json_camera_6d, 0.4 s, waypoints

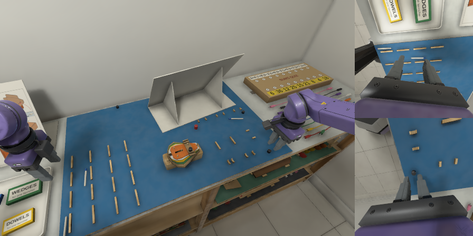R 381 102 679, 0 69 72, -37 -67 65, 21. L -379 149 518, 0 69 72, -10 -72 69, 50. Base. Camera 623, 0 -69 -72
{"right": {"position": [0.381, 0.102, 0.679], "rotation": [-0.930, 0.265, -0.254, -0.367, -0.670, 0.645], "gripper": 0.021}, "left": {"position": [-0.379, 0.149, 0.518], "rotation": [-0.995, 0.073, -0.064, -0.097, -0.718, 0.689], "gripper": 0.050}, "base": [0.000, 0.000, 0.000]}

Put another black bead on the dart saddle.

{"right": {"position": [0.375, 0.129, 0.704], "rotation": [-0.930, 0.265, -0.254, -0.367, -0.671, 0.645], "gripper": 0.021}, "left": {"position": [-0.379, 0.149, 0.518], "rotation": [-0.995, 0.072, -0.065, -0.097, -0.718, 0.689], "gripper": 0.050}, "base": [0.000, 0.000, 0.000]}
